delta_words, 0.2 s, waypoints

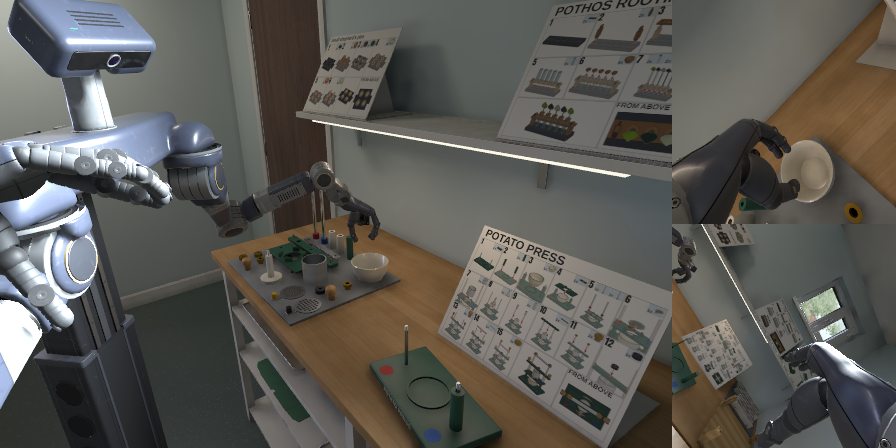R -194 135 311, 70 71 10, 48 -58 66, 96, tips 15 -12 123, 21 106 124, 4 106 125, -13 107 122, -28 104 102. L 56 513 1189, 0 100 1, -94 0 -34, 38, tips 15 -20 124, 24 -73 125, 6 -74 125, -10 -40 66, -21 -40 59. Base. Camera 675, -2 37 93, 100 6 0

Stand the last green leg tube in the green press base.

R right 0 L left 13 down 10 away 50 tipaway 0 open 1t500500500i500500500m500499500r500499499l500500500 B500500500
